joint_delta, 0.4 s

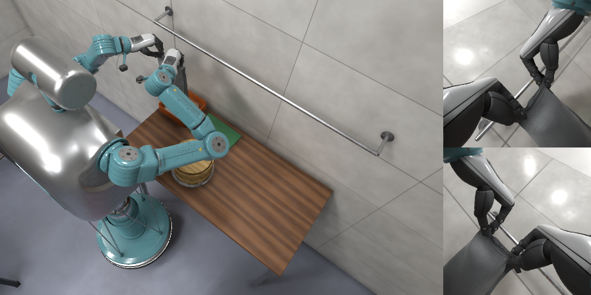R joints 68 28 -53 131 23 -88 55, 472 -41 499, 52 20 -83, 77 30 56, 0, tips 15 41 125, 24 51 126, 2 47 126. L joints 55 19 -39 132 18 -93 39, 472 48 499, 52 -21 -83, -77 30 -56, 0, tips 16 -38 125, 17 -51 125, 4 -47 126. Torso joints 470. Base. Camera -141 -671 1372, 42 27 -87, 61 -79 6

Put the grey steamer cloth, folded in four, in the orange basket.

R465476461461456531500501t502523491i496486494m502493496 L440544507495501555486500t501476491i503515494m501507496
